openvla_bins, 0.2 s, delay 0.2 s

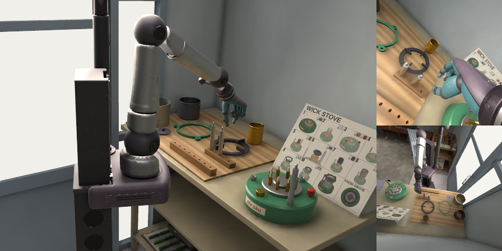R 170 -15 1627, -4 92 39, 71 -25 66, 16, tips 15 25 125, 16 68 125, 7 44 74, -10 40 66, -21 39 60. Base. Camera 776, 6 -93 -37

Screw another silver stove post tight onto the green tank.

125 144 136 128 122 125 41 128 128 128 128 128 128 128 128 128 128 128 128 128 128 128 128 128 128
